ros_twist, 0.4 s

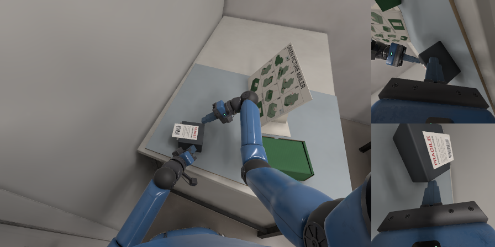R 608 -162 87, 8 78 -62, 29 57 77, 0. L 470 -85 70, 69 -54 -48, 7 71 -70, 0. Base. Camera 105 -6 763, 59 -8 -80, -12 -99 0

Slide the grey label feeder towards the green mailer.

right_twist: {linear: {x: -0.053, y: -0.078, z: -0.003}, angular: {x: 0.00, y: 0.01, z: 0.03}}
right_gripper: {position: 0.000}
left_twist: {linear: {x: -0.056, y: -0.084, z: -0.002}, angular: {x: -0.01, y: -0.01, z: 0.06}}
left_gripper: {position: 0.000}
cmd_vel: {linear: {x: 0.000, y: 0.000}, angular: {z: 0.000}}
